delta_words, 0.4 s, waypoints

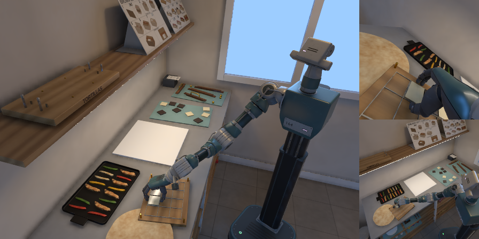R -85 969 824, -11 99 -9, -99 -10 10, 53, tips 16 13 124, 24 81 125, 7 81 126, -10 42 56, -22 42 51. Base. Camera 1009, 2 53 84, 100 -3 0

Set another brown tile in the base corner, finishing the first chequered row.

R right 0 open 9t499495500i500505500m500506500r500498508l500497505 B500500500
